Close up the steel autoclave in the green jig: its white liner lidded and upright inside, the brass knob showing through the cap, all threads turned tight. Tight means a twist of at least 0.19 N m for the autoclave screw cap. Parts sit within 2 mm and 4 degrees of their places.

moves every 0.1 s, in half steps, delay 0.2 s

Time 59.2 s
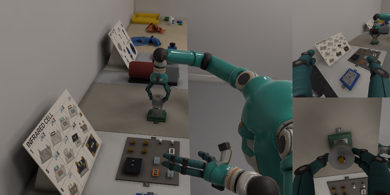C527 R516690622500600500595500470051t500465645i512533646m488533646e579651657 L529641431433517573574529561126t500575645i512426647m488426647e609693398

R501500502500610500500
R501500502500610500500
R503500501500610500500
R501500502502610499500
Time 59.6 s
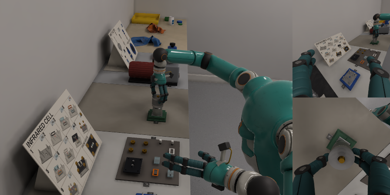C527 R516690623500600500534500406052t500465645i512534646m488534646e580649657 L529641431433517573574529561126t500575645i512426647m488426647e609693398

R501500502502610499500
R501498502500610500500
R501500502501610502500
R501500502501610502500
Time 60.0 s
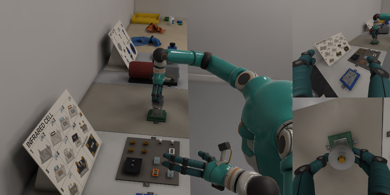C527 R516690623500600500463500407052t500465645i512534646m488534646e580650657 L529641431433517573574529561126t500575645i512426647m488426647e609693398

R500498500500610500500e500494500
R500500500500610500500
R501500502500608500500
R501498502500608500500
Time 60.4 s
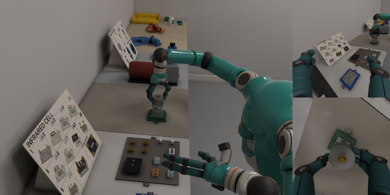C527 R516690623500600500404500473052t500465645i512534646m488534646e580649657 L529641431433517573574529561126t500575645i512426647m488426647e609693398

R499498503500610500500
R499500503500612500500
R501500502500612500500
R501498502502610499500e500494500
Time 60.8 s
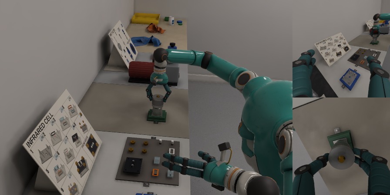C527 R516690622500600500409500542052t500465645i512534646m488534646e580649657 L529641431433517573574529561126t500575645i512426647m488426647e609693398

R499498503502608499500
R501500502500610500500
R501500502500610500500
R502498503500610500500
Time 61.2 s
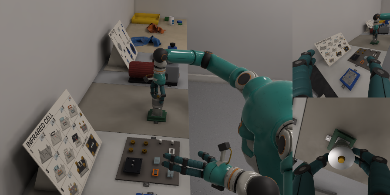C527 R516690622500600500479500598052t500464645i512534646m488534646e580648657 L529641431433517573574529561126t500575645i512426647m488426647e609693398

R501498502500610500500
R501498502500604500500t500516497i500489498m500490499
R501498502500564500500
hold
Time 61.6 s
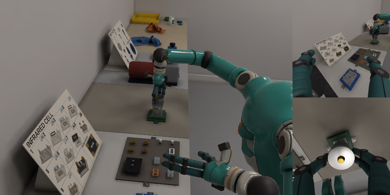C527 R516691622500600500548500587052t500464645i512534646m488533646e580648657 L529641431433517573574529561126t500575645i512426647m488426647e609693398

R501498502502504499500
hold
hold
R501498502500496500500t500511498i500493499m500493499
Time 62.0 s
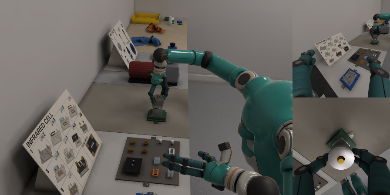C527 R516690622500600500572499570052t500464645i512533646m488533646e580648657 L529641431433517573574529561126t500575645i512426647m488426647e609693398

R501500502500492500500t500504500i500498500m500498500
R501500502500482500500t500499500i500501500m500501500e507492503
R501498502500464500500t500498500i500502500m500502500
R501500502500432500500t500497500i500503500m500504500
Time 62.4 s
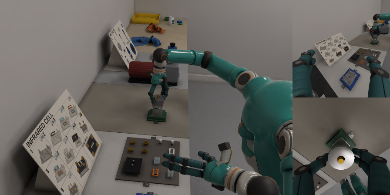C527 R516690623500600500570500571053t500463645i512534646m488533647e580648657 L529641431433517573574529561126t500575645i512426647m488426647e609693398

R502502499500404500500t500497500i500505500m500505500
R502500499500392500500i500504500
R500500500500390500500m500503500
R500500500500390500500m500502500
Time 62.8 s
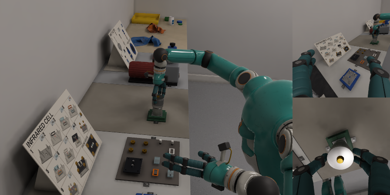C527 R517690623500600500530500595060t500459645i512537646m488537647e580648657 L529641431433517573574529561126t500575645i512426647m488426647e609693398

R500500500500390500500i500501500
R500500500499388498500
R500500500499390498500
R499500498500390500500
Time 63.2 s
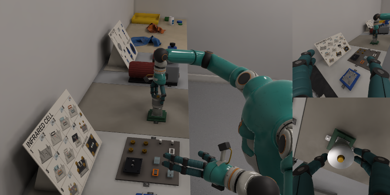C527 R517690623500600500450499587063t500459645i512539646m488539647e580648657 L529641431433517573574529561126t500575645i512426647m488426647e609693398

R500500500500388500500
R500500500500390500500e504496502
R500500500500390500500
R500498500500390500500
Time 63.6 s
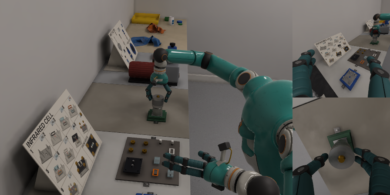C527 R517690623500600500403500522064t500459645i512539646m488540647e580649657 L529641431433517573574529561126t500575645i512426647m488426647e609693398

R498498501500390500500
R498502501500390500500
R500500500500390500500
R500500500499388498500
